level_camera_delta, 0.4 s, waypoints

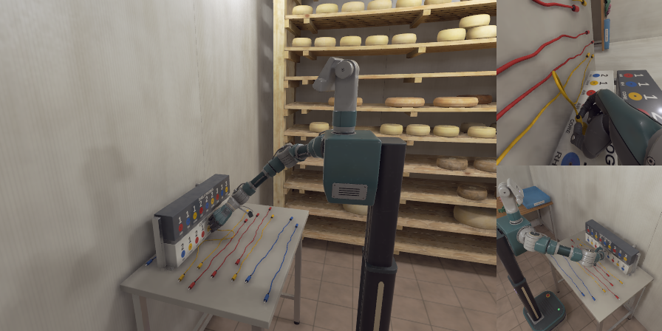R -198 699 1325, -66 73 18, -27 -1 -96, 2, tips 18 34 106, 18 58 108, 6 44 65, -10 42 58, -22 41 53. Base. Camera 733, -1 27 96, 100 2 0

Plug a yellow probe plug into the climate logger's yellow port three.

R498499501500500500498t501516492i503486492m500500498r500501498l501500499 B500500500
